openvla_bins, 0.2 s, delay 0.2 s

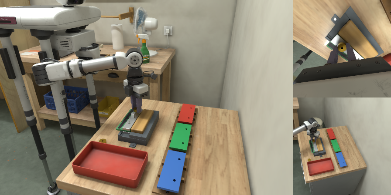R -44 46 894, 1 89 46, 64 34 -69, 25. Base. Camera 522, -2 -89 -46

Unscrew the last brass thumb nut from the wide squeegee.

128 128 128 126 51 88 48 128 128 128
